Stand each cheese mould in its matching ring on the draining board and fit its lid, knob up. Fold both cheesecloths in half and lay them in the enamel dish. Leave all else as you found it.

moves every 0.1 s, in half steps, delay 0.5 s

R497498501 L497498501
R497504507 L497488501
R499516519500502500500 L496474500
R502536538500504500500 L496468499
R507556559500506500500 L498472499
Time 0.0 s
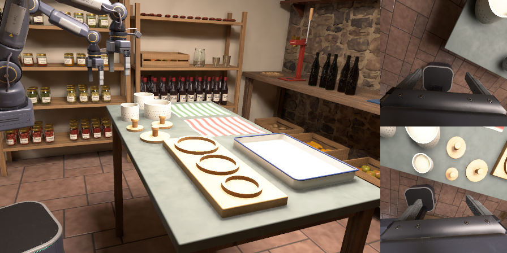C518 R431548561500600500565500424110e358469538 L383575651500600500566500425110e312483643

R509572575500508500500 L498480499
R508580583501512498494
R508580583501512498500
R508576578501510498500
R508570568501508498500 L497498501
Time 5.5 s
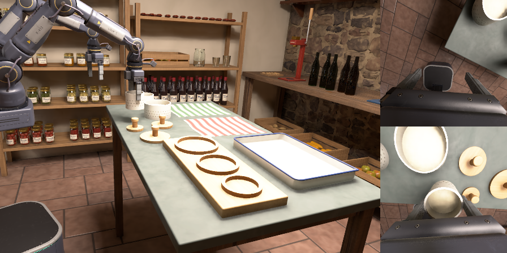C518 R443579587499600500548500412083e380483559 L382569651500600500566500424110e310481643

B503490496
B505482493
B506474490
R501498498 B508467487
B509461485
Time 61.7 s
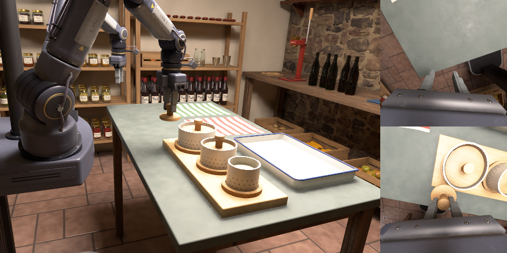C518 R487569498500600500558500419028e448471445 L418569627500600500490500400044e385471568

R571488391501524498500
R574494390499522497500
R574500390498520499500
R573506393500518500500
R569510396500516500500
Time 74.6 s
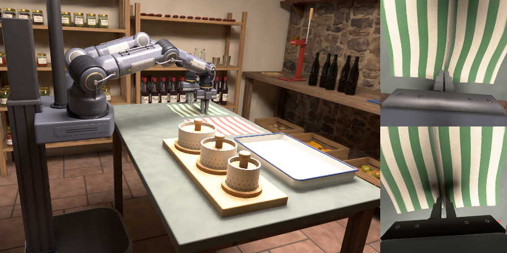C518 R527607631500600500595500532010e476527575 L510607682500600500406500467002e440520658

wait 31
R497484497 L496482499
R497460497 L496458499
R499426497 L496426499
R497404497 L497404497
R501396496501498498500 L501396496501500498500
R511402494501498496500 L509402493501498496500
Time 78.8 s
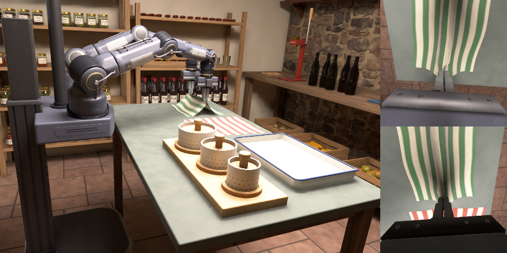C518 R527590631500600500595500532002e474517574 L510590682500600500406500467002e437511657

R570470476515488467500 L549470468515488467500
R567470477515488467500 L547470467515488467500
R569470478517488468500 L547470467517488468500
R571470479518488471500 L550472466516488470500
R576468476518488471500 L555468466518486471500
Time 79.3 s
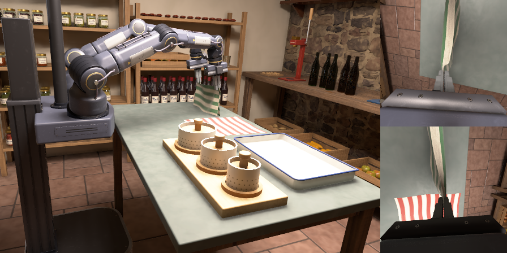C518 R542573626516599507591483538002e475510568 L521572676515599506409517462002e436504650

R576472476517486472500 L555470464517486472500
R572476477516488476500 L555476466516488476500
R554484483511492483500 L540484475510492485500
R532490489506496490500 L526490484506496491500
R513494494 L511494494504498495500
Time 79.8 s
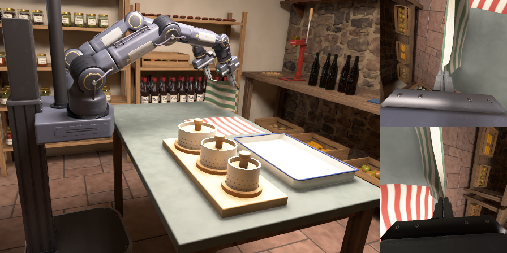C518 R563564619544586525575450543002e477504555 L537564666544587525425550456002e435496639

hold
hold
hold
R497498501
hold
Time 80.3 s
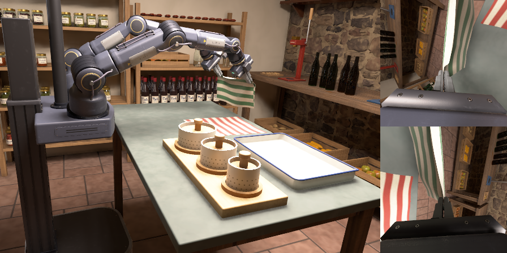C518 R580559614555574539560432542002e482508548 L549559658555574538440567457002e440500627

L495498502
hold
L495498502
hold
hold
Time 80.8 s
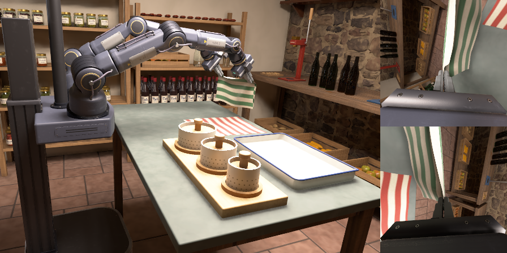C518 R581559614556573539560432542002e482509548 L550559658555573539440568457002e440501626

hold
hold
B500499500
B500493498
B500484494
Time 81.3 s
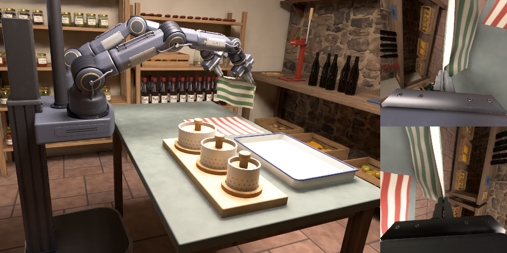C518 R581559614556573539560432542002e482509548 L550559658555573539440568457002e440500626

B500474489
B500464486
B499456483
B499448480
B499441477
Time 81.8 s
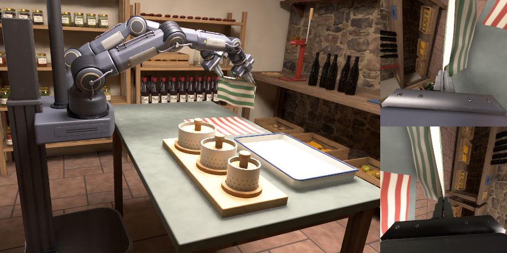C518 R581559614556573539560432542002e482509547 L550559658555573539440568457002e441500625

B499438476
B499435474
B499432473
B499433474
B499433474
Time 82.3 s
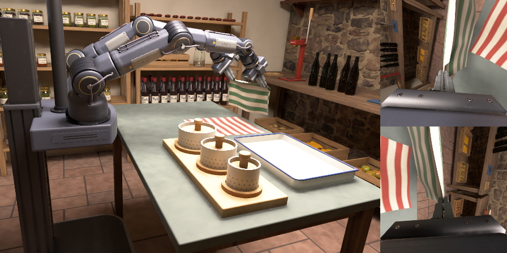C518 R591559582558573536562432538002e489509521 L562559628558574536438568461002e451500602

B499437476
B499441477
B499448479
B499454482
B500463485
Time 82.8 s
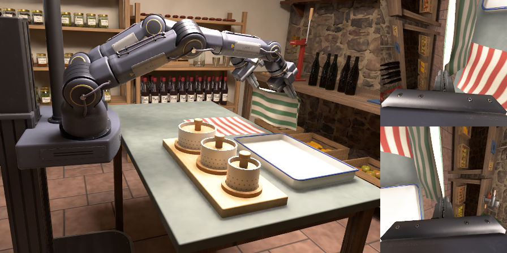C518 R604559527561573530566432532002e496509477 L580559575561573530434568467002e467500561

B500471488
B500481492
B500491497
hold
hold
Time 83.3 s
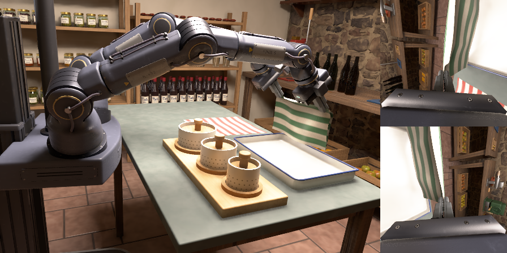C518 R610559482563573525568432527002e499509439 L590559533563573526432568472002e477500525

hold
hold
hold
hold
hold
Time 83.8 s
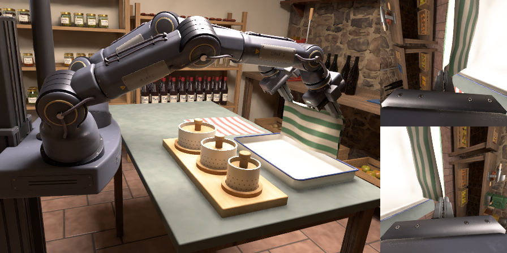C518 R612559466564573523569432525002e500509428 L593559516564573524431568474002e479500514

hold
hold
hold
hold
R497514501 L497514501
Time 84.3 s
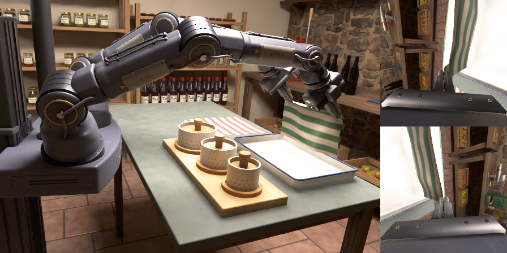C518 R612559466564573523569432525002e500509428 L593559516564573523431568474002e479500514

R499532504 L497532503
R497550503 L496550505
R491558501499500502500 L492560503499500502500
R478558496498500506500 L478560496498500506500
R463552490497500507500 L463552490497498507500
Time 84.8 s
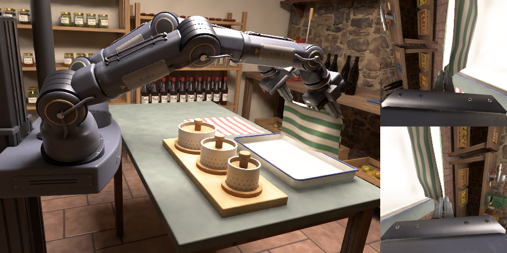C518 R612559466564573523569432525002e500509428 L593559516564573523431568474002e479500514

R453544483497500507500 L452544485497500507500
R447542481496500509500 L449542482496500509500
R449542482496500511500 L449542482496500511500
R451542483496500511500 L448544484496500511500
R451544483495500513500 L448544484495500513500
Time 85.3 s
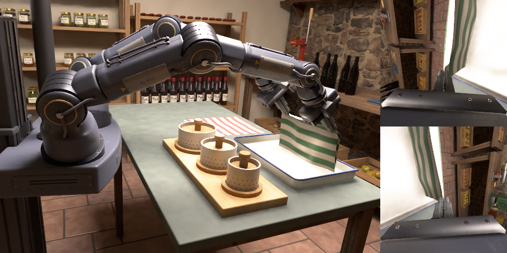C518 R610572466562575523570434525002e501512427 L592572516562575523430566474002e481503513

R451544483495500513500 L453542483495500513500
R453548483495500513500 L453548483497500514500
R457548485495500513500 L455550484497500514500
R457548485494500515500 L456550487494500515500
R460544486495500513500 L461544489495500513500
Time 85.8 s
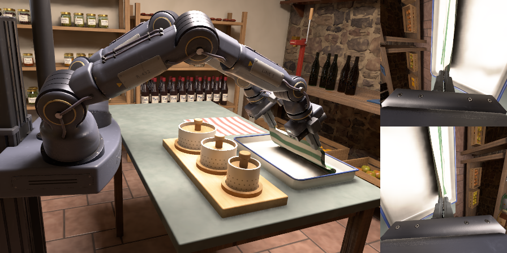C518 R598584461556581520576441527002e498506422 L579585512555581520424559471002e478499510

R470534490496500511500 L469534492496500509500
R481520494497500507516 L481520494497500507516
R488508497 L490510498
L496502500
hold
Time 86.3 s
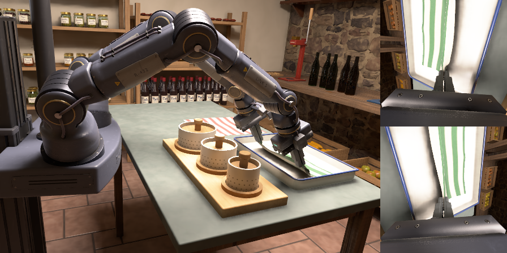C518 R586598457545588517582452530002e497505421 L567598507545588517418548469002e478500510

hold
hold
hold
hold
hold
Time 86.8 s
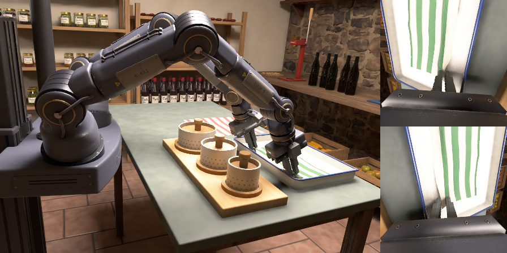C518 R581603455540591515585458531018e498506420 L563603506539591515415542468013e479501510

hold
R499498504 L498498499
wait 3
R490482498 L492480499
R483464495 L483462495
R477448493 L477450493
R475444497 L478446496
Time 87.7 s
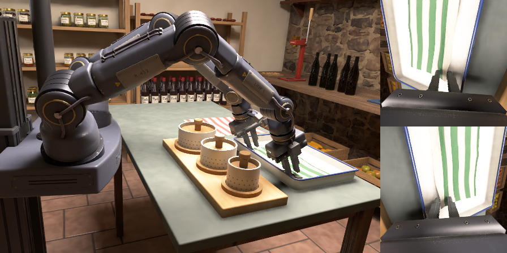C518 R581603455540590515585457531018e498506421 L563603506539591515415542468018e479501510

R478448511498502506500 L487448512499502504500
R483456528496506511528 L497454529497506512528
R481476542494510521500 L502476548496510522500
R477492553493516529500 L503494562493516529500
R473504556490518535500 L502504565490518535500
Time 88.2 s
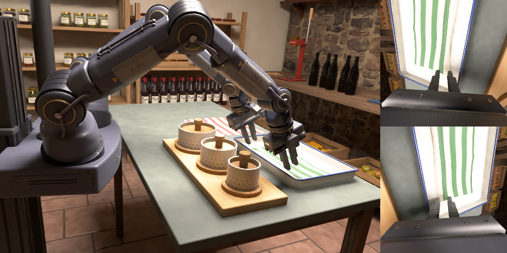C518 R578595454540590515585457531018e494501419 L559595505540591515415542468018e475496510

R473508558490518537500 L500508565490518537500
R473514552492516531500 L501514558491516533500
R475520546494514526500 L500520554492514525500
R481520531495510517500 L500522539496510516500
R488518519497504507500 L500518522499504508500
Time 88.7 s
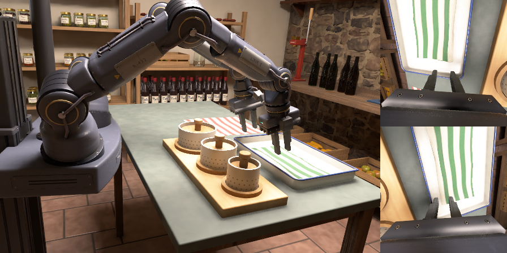C518 R573588462527596509592472525025e493498426 L559588513527596509408528474032e476494524

R494508509 L499508508
R497502503 L497502501500500500500
hold
hold
hold
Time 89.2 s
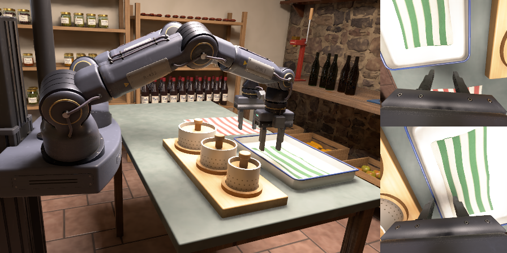C518 R568593476501600500599499513046e499511441 L560593529500600500401500487046e485509536

hold
R499498497
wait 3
B500503502
B500513508
R497498501 L497498501 B501528516
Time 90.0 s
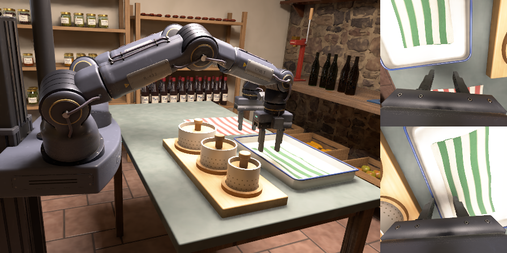C518 R567594477501600500599500513046e500512443 L561594530500600500401500487046e486511536

R495498507500500500500 B501541523
B500551529
B500557533
B500559534
R499498497 B500557533
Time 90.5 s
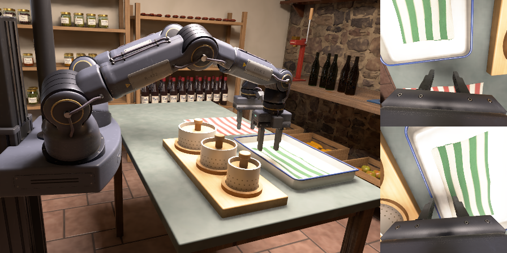C518 R567594482500600500599500514046e500512445 L559594535500600501401500485046e485511539

B500551530
B501542525
B501530518
B500516510
hold
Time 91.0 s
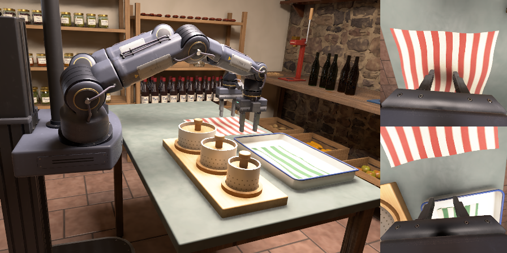C518 R560594531500600500597500526046e498512483 L546594582500600500404500474046e473511575

hold
hold
hold
hold
hold
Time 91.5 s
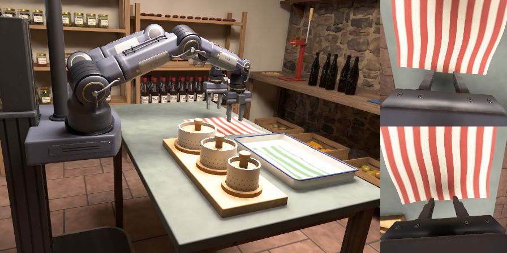C518 R554594559500600500595500532046e494512511 L536594609500600500406500467046e462511600

hold
R497518501 L497518501
R497540503 L496540505
R497552501 L494552504
R498546499 L496548500
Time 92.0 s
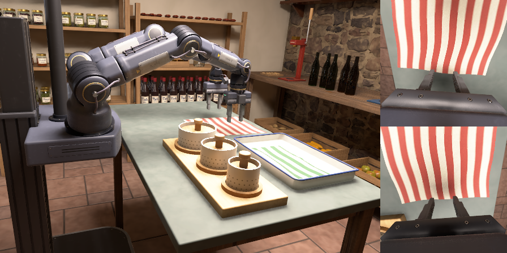C518 R554594558500600500595500532046e494512511 L536594609500600500406500467046e462511600

R496538499 L496538499
R496526499 L498526499
L498512499
R498504499
hold
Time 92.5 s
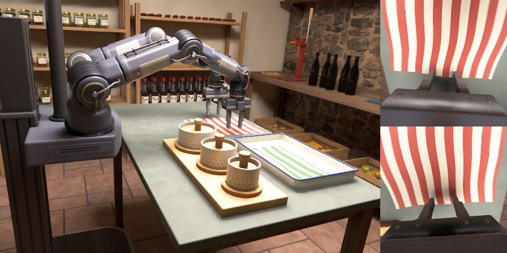C518 R554603558500600500595500532046e495516512 L536602609500600500406500467046e463514601

R498504499500500500490 L498502499500500500490
R498504499500500500490 L498502499500500500490
R498504499500500500490 L498502499500500500490
hold
R498504499500498500490
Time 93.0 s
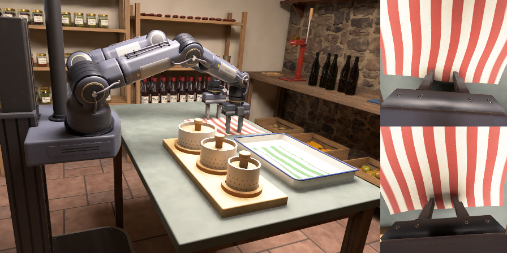C518 R554607558500600500595500532046e496519512 L536607609500600500406500467046e464517601

R498504499500498500490
R498504499500500500490
R496504499500500500490
R496504499500500500490 L496502499500500500490
R498504499500500500491 L496502499500500500490
R498504499500500500493 L496502499499500502490
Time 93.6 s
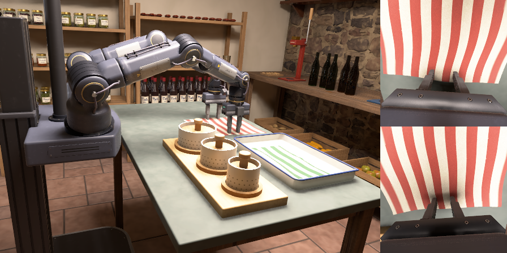C518 R554607558500600500595500533028e496519513 L536607609500600500406500467046e464517601

R498504499500500500495 L498502499499500502490
L498502499500500500491
L496502499500500500491
hold
L496502499500500500495
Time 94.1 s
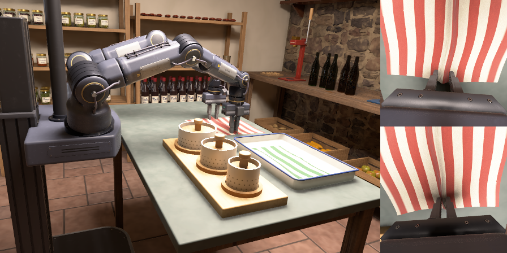C518 R554607558500600500595500532006e496519513 L536607609500600500406500467020e464517601

hold
L496502499
hold
hold
hold
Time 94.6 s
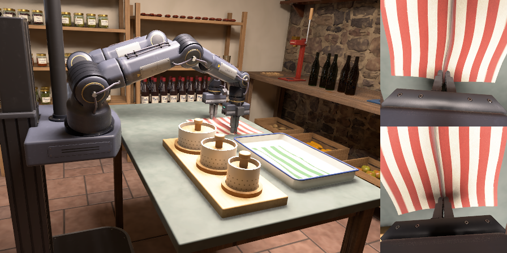C518 R554607558500600500595500532002e496519513 L536607609500600500406500467002e464517601

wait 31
R496486499 L496484499
R496464499 L496462499
R498430499 L498430499
R498408499 L496408499
R501400498501500498500 L501402498
R508402497501500496500 L508402497501500498500
R526416493504498491500 L524416494504498491500
R547434491507496483500 L540432490507496481500
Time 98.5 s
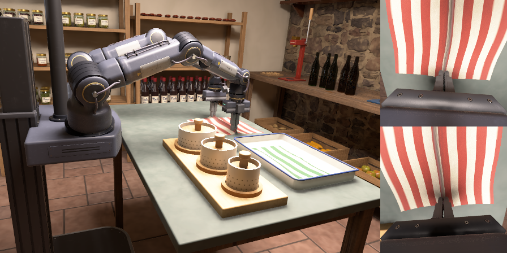C518 R554602558500600500595500532002e496517512 L536602609500600500406500467002e463515601

R560448489510496474500 L553448487510496474500
R562462490512496470500 L553460487512496470500
R559466491511496468500 L550466488513496468500
R555468492513496467500 L548468489513494467500
R555470492513494467500 L545470490513494467500
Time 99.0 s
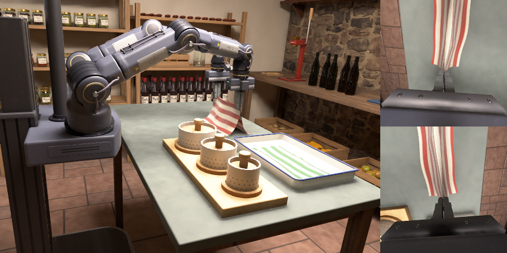C518 R558578558506600502594494533002e492508510 L540578608505600502406505466002e460506599

R555470492513494467500 L545470490513494467500
R557470492515494467500 L548470489513494467500
R557468492514494469500 L549470489514496469500
R559472491514496471500 L550472488514496471500
R559478493512496475500 L550476488513494473500
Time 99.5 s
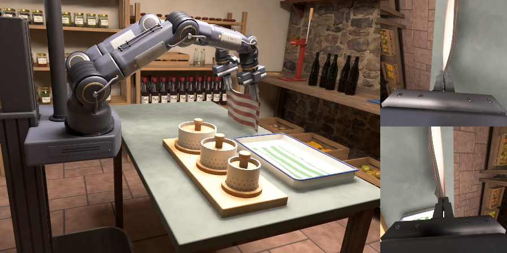C518 R575568555533593513587464535002e491502504 L554568605532594514413535464002e458501593

R544486492507496481500 L538486491509496482500
R528490494504498489500 L524490493504498489500
R512494498502500494500 L510496497
L500496500501500498500
R497498501
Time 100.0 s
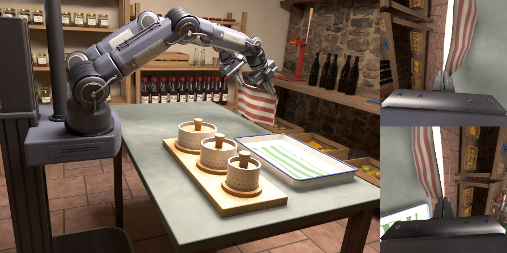C518 R589561553555580526572439533002e491499497 L567561602554580525428560466002e458498585

hold
hold
hold
hold
R496498500 L497500503
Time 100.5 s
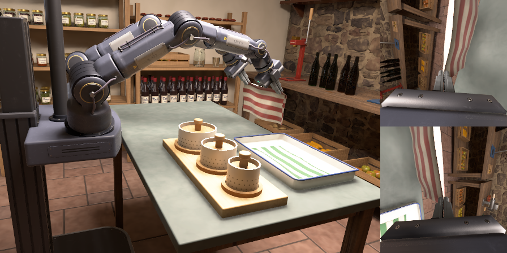C518 R597559552562573529566432532002e493502496 L573559601561573530434568467002e460501582

R495498502
hold
hold
L496498500
hold
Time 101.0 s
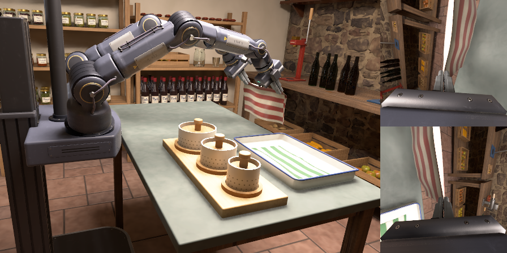C518 R597559552562573529566432532002e493502496 L573559601561574530434568467002e460501582

hold
B500498500
L497498501 B500490498
B500477495
B500464492
